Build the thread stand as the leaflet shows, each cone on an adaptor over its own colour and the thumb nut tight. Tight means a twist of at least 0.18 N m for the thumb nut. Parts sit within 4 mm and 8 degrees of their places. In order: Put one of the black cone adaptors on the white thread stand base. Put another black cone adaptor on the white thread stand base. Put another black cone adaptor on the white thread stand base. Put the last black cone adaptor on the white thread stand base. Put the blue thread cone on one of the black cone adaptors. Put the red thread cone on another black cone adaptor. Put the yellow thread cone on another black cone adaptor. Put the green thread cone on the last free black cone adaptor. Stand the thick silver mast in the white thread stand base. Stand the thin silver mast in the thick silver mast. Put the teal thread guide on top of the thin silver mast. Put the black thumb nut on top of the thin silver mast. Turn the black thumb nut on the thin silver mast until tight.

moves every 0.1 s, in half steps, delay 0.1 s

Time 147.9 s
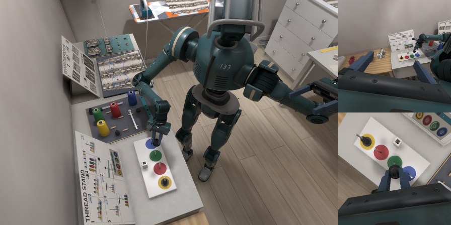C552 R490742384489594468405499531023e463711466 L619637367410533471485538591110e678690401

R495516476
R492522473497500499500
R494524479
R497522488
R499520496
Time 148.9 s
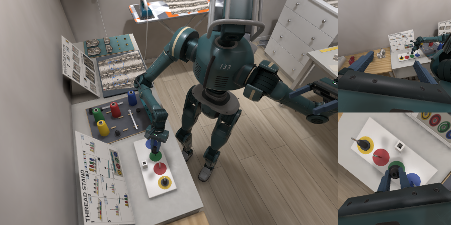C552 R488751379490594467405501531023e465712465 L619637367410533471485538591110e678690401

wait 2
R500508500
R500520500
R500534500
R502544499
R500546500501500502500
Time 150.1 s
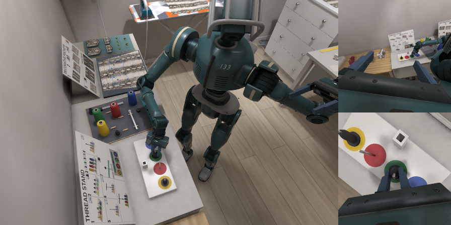C552 R488765379489594467405500531023e468716467 L619637367410533471485538591110e678690401

hold
hold
hold
R500500500
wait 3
R500500500500500500518
hold
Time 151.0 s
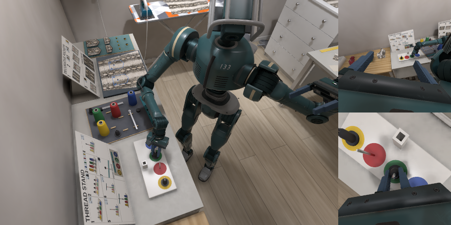C552 R488766379489594467405500531023e468716467 L619637367410533471485538591110e678691401

hold
hold
hold
hold
R501492502
R501478504
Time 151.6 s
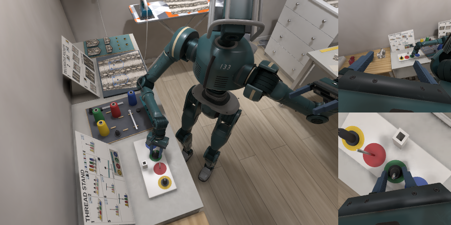C552 R489766379489594467405500531041e468716467 L619637367410533471485538591110e678690401

R499454509
R494432513502504499500
R473418519502512499500
R448418525500520500505
R420438538500530500500
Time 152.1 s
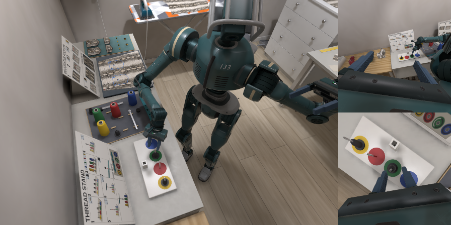C552 R484749383487594468407500537041e464712468 L619637367410533471485538591110e678690401

R399462549502538499500
R388486560501542497500
R388506564500542500500
R390522570500542500500
R396532574500542500500
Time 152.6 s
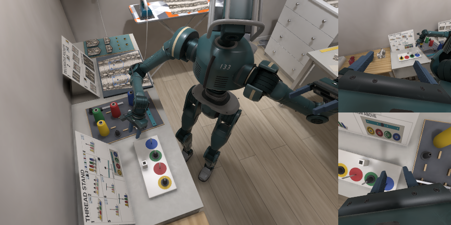C552 R453745400476594476430500571046e455705486 L619637367410533471485538591110e678691401

R407538574500540500500
R417542567500538500500
R442536549501530502500
R466524529501518502500
R484512513
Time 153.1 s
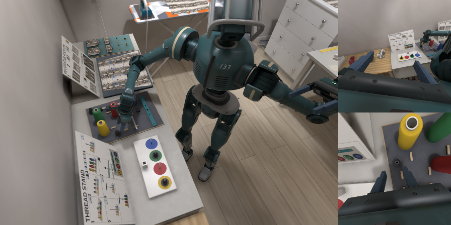C552 R434754415470594485453500589046e455703498 L619637367410533471485538591110e678691401

R495504504500502500500
hold
hold
R499508496
R493520494
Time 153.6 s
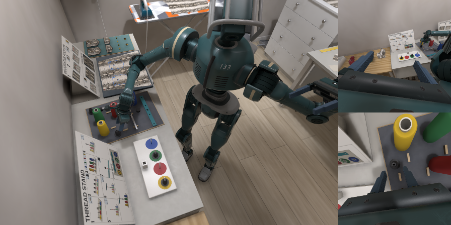C552 R433755416470594485455500589046e455703499 L619637367410533471485538591110e678690401

R488536492
R484548491499500503500
R484546491
R486540493
R491526495
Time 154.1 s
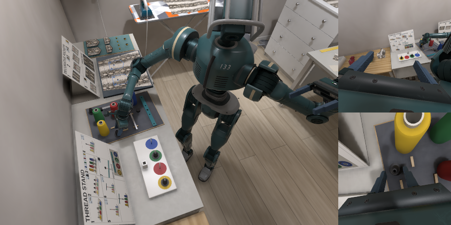C552 R429766414469594485455500589046e457706496 L619637367410533471485538591110e678690401

R497514499
R498506501
hold
hold
R500498500500500500460
R500498500500500500460
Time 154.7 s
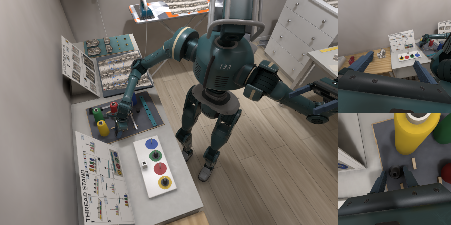C552 R428769414469594485455500589046e457708495 L619637367410533471485538591110e678690401

R500500500500500500460
R500500500500500500463
hold
hold
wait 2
R499492498
